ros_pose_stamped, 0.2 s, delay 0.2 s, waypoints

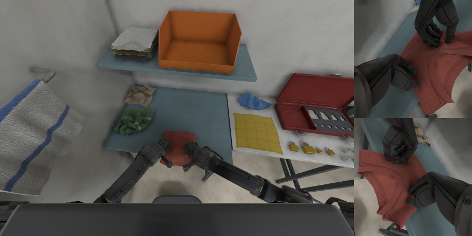R 368 -61 802, 0 0 -100, 93 37 0, 14, tips 13 26 104, 18 53 105, 3 53 105, -10 48 103, -23 49 92. L 384 50 802, 1 1 -100, -91 42 0, 13, tips 13 -27 104, 17 -52 105, 3 -52 105, -11 -47 102, -23 -49 92. Base. Head 0 54. Camera 124 0 1472, 58 0 -81, 0 -100 0
right_pose: {position: {x: 0.3677, y: -0.0606, z: 0.8022}, orientation: {x: -0.561, y: -0.828, z: -0.001, w: 0.000}}
right_gripper: {position: 0.0139}
right_thumb: {thumb_x: 0.0125, thumb_y: 0.0264, thumb_z: 0.1045}
right_index: {index_x: 0.0177, index_y: 0.0528, index_z: 0.1050}
right_middle: {middle_x: 0.0034, middle_y: 0.0529, middle_z: 0.1050}
right_ring: {ring_x: -0.0105, ring_y: 0.0481, ring_z: 0.1025}
right_little: {little_x: -0.0233, little_y: 0.0491, little_z: 0.0917}
left_pose: {position: {x: 0.3840, y: 0.0502, z: 0.8023}, orientation: {x: -0.536, y: 0.844, z: 0.001, w: 0.006}}
left_gripper: {position: 0.0130}
left_thumb: {thumb_x: 0.0130, thumb_y: -0.0267, thumb_z: 0.1041}
left_index: {index_x: 0.0172, index_y: -0.0520, index_z: 0.1049}
left_middle: {middle_x: 0.0034, middle_y: -0.0524, middle_z: 0.1046}
left_ring: {ring_x: -0.0108, ring_y: -0.0473, ring_z: 0.1021}
left_little: {little_x: -0.0232, little_y: -0.0491, little_z: 0.0921}
base: {forward: 0.0000, left: 0.0000, turn_left: 0.000}
head: {pan: 0.000, tilt: 0.950}

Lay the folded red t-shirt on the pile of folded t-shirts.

right_pose: {position: {x: 0.3666, y: -0.0609, z: 0.8022}, orientation: {x: -0.562, y: -0.827, z: -0.002, w: -0.003}}
right_gripper: {position: 0.0143}
right_thumb: {thumb_x: 0.0127, thumb_y: 0.0259, thumb_z: 0.1046}
right_index: {index_x: 0.0177, index_y: 0.0531, index_z: 0.1045}
right_middle: {middle_x: 0.0033, middle_y: 0.0531, middle_z: 0.1047}
right_ring: {ring_x: -0.0105, ring_y: 0.0479, ring_z: 0.1025}
right_little: {little_x: -0.0233, little_y: 0.0490, little_z: 0.0917}
left_pose: {position: {x: 0.3825, y: 0.0502, z: 0.8003}, orientation: {x: -0.533, y: 0.846, z: -0.002, w: 0.003}}
left_gripper: {position: 0.0143}
left_thumb: {thumb_x: 0.0122, thumb_y: -0.0259, thumb_z: 0.1036}
left_index: {index_x: 0.0172, index_y: -0.0525, index_z: 0.1050}
left_middle: {middle_x: 0.0034, middle_y: -0.0532, middle_z: 0.1043}
left_little: {little_x: -0.0232, little_y: -0.0496, little_z: 0.0921}
base: {forward: 0.0004, left: -0.0001, turn_left: 0.000}
head: {pan: 0.001, tilt: 0.950}
